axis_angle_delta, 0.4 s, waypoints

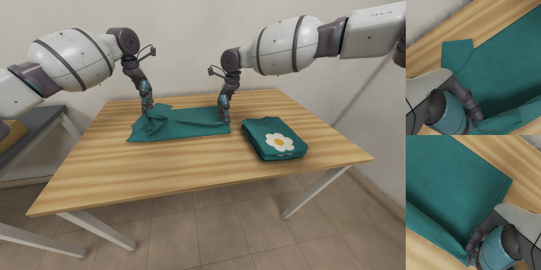R 764 -217 864, -64 0 -77, 77 -2 -64, 0, tips 23 55 151, 32 71 155, 6 64 151. L 830 141 923, -64 0 -77, -77 0 64, 0, tips 17 -60 149, 33 -62 153, 5 -68 155. Base. Head -10 42. Camera 257 -14 1246, 73 -13 -67, -17 -98 0

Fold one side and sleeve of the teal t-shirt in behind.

right position: 0.5 0.0 -0.3; rotation: 0.16 0.99 -0.01 2.2; thumb: 0.2 2.4 -1.1; index: -0.3 -2.3 -1.0; middle: 0.0 -0.5 -0.2
left position: 1.3 0.0 -1.1; rotation: 0.17 0.98 0.00 2.0; thumb: 0.8 -2.1 -1.0; index: -0.5 1.7 -0.8; middle: 0.2 1.3 -0.7
base: 0.0 0.0 0.0
